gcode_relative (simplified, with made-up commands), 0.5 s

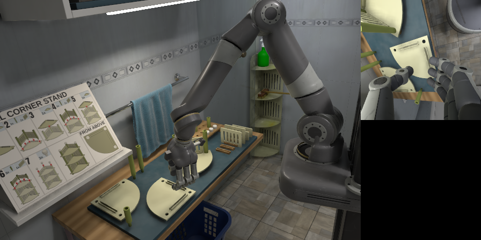R 525 148 156, 26 -11 -96, -79 54 -28, 36, tips 0 -31 175, 30 28 178, 0 28 178, -30 28 178. Base. Camera 100 949 802, 40 -82 -42, -91 -40 -9

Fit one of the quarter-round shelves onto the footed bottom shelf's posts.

G91 G1 X-3.8 Y7.6 Z-53.6 A-3.8 B-1.0 C17.1 S36.2
